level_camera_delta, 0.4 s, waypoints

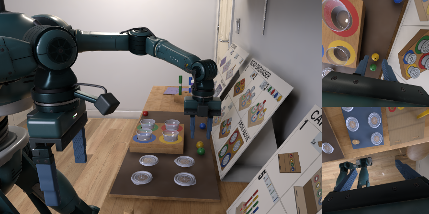R -155 261 406, 1 100 0, -7 1 -100, 110. L 125 382 825, -1 100 0, 100 1 -9, 39. Base. Camera 1240, 0 33 94, 100 0 0

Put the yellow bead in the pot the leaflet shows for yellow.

R500500500 L502504499500498500500 B500500500
